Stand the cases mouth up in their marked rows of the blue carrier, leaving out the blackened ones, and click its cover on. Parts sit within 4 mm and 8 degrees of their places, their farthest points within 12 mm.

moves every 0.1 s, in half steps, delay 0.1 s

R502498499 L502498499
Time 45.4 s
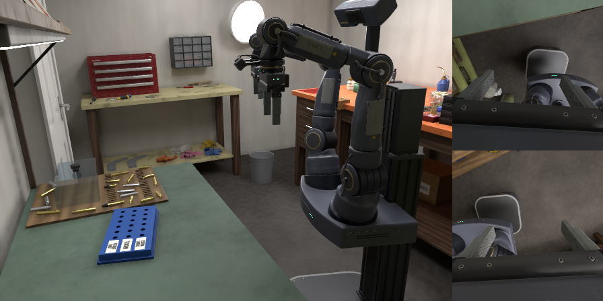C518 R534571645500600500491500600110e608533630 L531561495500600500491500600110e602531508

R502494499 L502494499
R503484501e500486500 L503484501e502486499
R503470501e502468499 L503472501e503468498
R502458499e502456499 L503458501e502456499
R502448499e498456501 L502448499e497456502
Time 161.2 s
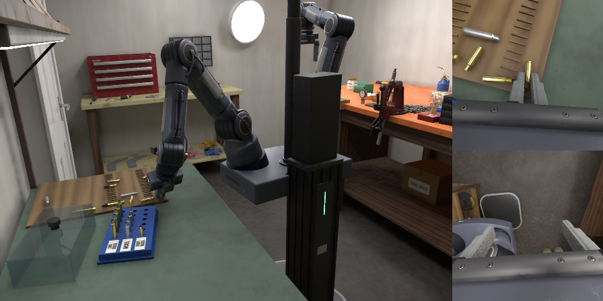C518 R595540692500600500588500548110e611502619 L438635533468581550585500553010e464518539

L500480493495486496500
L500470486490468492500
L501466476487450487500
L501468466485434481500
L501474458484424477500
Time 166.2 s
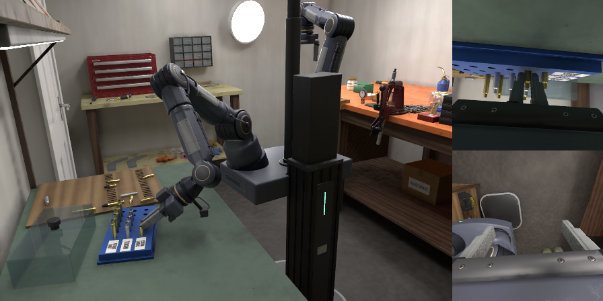C518 R595540692500600500588500548110e611502619 L437629472420559489513500401010e457536522

hold
hold
hold
hold
hold
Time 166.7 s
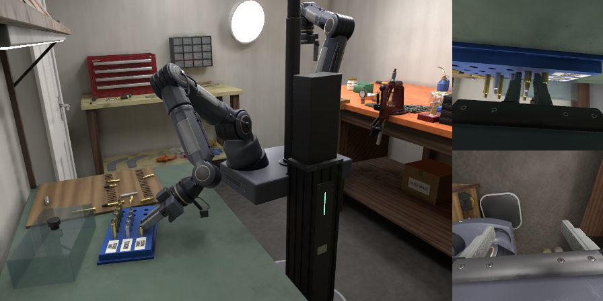C518 R595540692500600500588500548110e611502619 L437630472420559489513500401019e457536522

hold
L507484503
L514468507499504498505
L521452520499518491500
L521446534501532483500
L511450553499550474500
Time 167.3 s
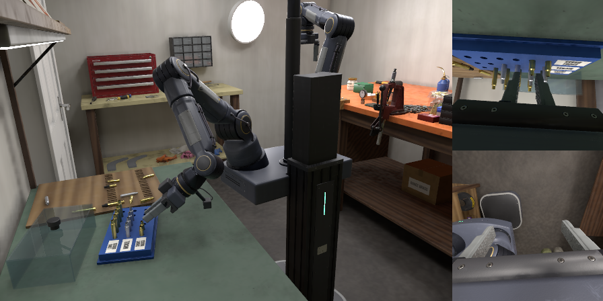C518 R595540692500600500588500548110e611502619 L440622475422562496505499400024e459532525

L504460567496568465500
L497478574491578461500
L489490577483584461500
L483498576478584464500
L480502571473580467500
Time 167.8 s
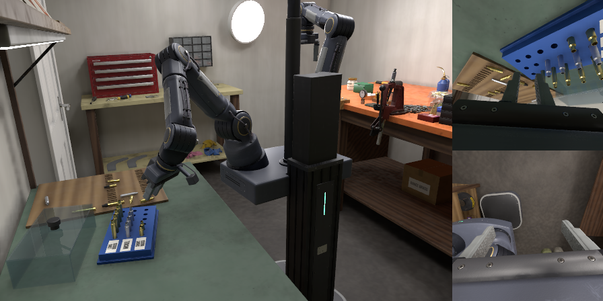C518 R595540692500600500588500548110e611502619 L439616493456585530443499418024e459523538

L478506568467582472500
L477508563463582477500
L474512558462582482500
L470512556459582489500
L468514553459582496500
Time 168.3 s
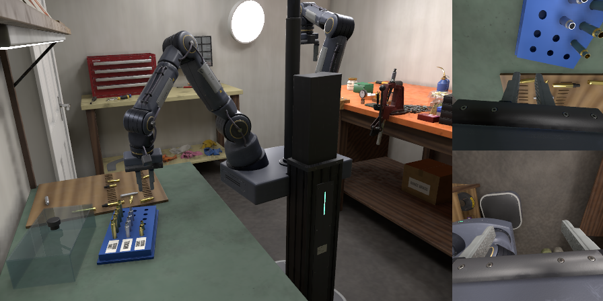C518 R595540693500600500588500548110e611502619 L433618510496599516402500481024e463513554

L465514552459580503500
L461516553460582508500
L457516551461580514500
L452518551461582521500
L452518551466576525500
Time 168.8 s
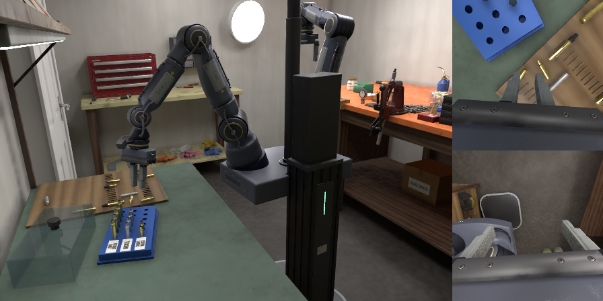C518 R595540693500600500588500548110e611502619 L422623524488598482416500554024e474507560

L466514542480556521500
L479512526490534514500
L486510514492524510500
L486510514492524510500
L488510515494522509500
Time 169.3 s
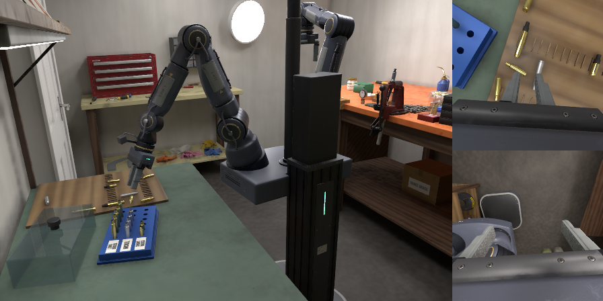C518 R595540693500600500588500548110e611502619 L414626533464591477445500584024e474506560

L489514517494522509500e467508541
L489516517494520509500e454514564
L489508512496516508500e462512559
L495502503e484508530
Le497502507
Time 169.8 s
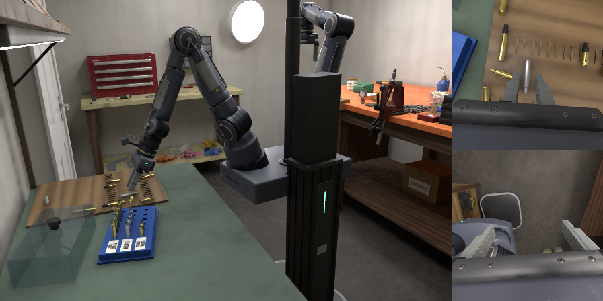C518 R595540693500600500588500548110e611502619 L411630537454587480460500592024e466509571

hold
hold
L506502501
L513506506
L514512507
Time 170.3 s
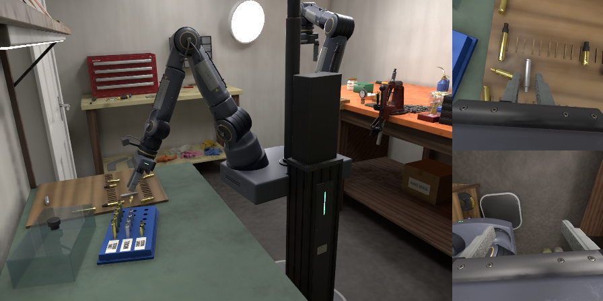C518 R595540693500600500588500548110e611502619 L412630537454587480460500592024e465509572

L509518503
L506522501
L504522499500500500476
L502514499
hold
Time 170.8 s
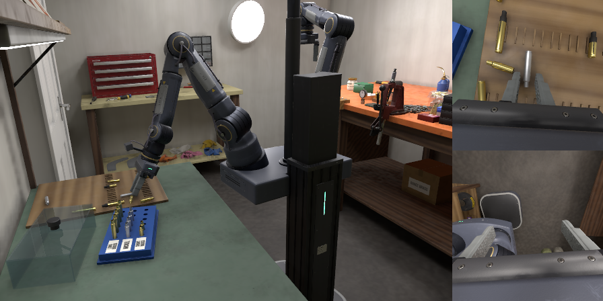C518 R595540693500600500588500548110e611502619 L414635538454587480460500592024e458514579

hold
hold
L502496496501496497500
L504484495502490496500
L506478494504486495500
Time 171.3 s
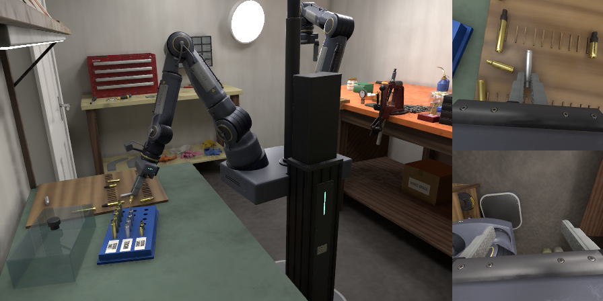C518 R595540693500600500588500548110e611502619 L414635538456587479458500591010e459513578

L507482493504486492500
L505486489504484492500
L504484488504482492500
L506482491504484492500
L506484494504484492500
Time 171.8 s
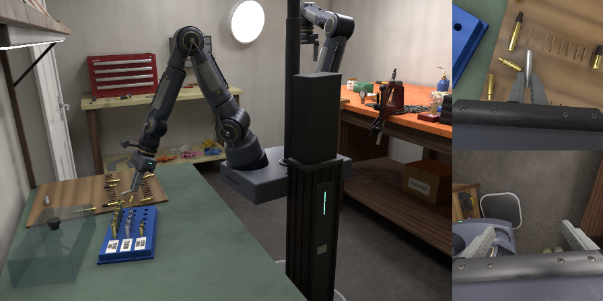C518 R595540693500600500588500548110e611502619 L415630535465591477445500583010e469508564

L507486493506478491500
L511482483514464486500
L517480479521450481500
L519478475529438478500
L522478471534428479500
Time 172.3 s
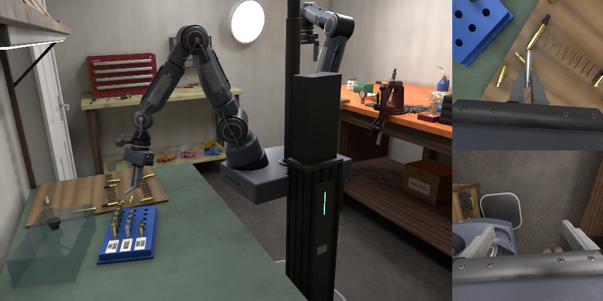C518 R595540693500600500588500548110e611502619 L418625532484597480421500562010e473507560

L522478468541422482500
L519480468543420488500
L515480468544422494500
L512480468544422502500
L510482464543420507500
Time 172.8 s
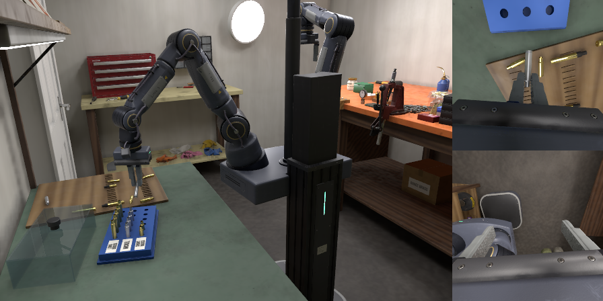C518 R595540693500600500588500548110e611502619 L423620523499599515400500493010e466511558

L509484463541422514500
L505484461538422520500
L504484456537420526500
L500486454533422531500
L500488450526422535500
